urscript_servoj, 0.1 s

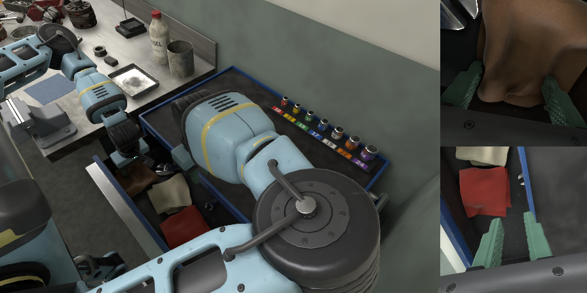R joints 128 28 -115 114 106 -70 -11, 391 -104 231, 0 0 -100, 100 -1 0, 26. L joints 99 34 -124 120 67 -70 2, 321 183 17, -1 15 -99, -100 1 1, 73. Torso joints 496. Base. Camera 188 -381 761, 44 45 -78, 73 -69 1
servoj([2.2274, 0.4905, -2.0049, 1.9973, 1.8431, -1.2259, -0.1899]) # right
rq_move(194) # right
servoj([1.7193, 0.5950, -2.1611, 2.1008, 1.1721, -1.2184, 0.0425]) # left
rq_move(86) # left
set_torso([0.496])
set_base([0.000, 0.000, 0.0000])

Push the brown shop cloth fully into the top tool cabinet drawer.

servoj([1.7419, 0.5977, -2.1618, 2.1212, 1.1813, -1.2281, 0.0507]) # left
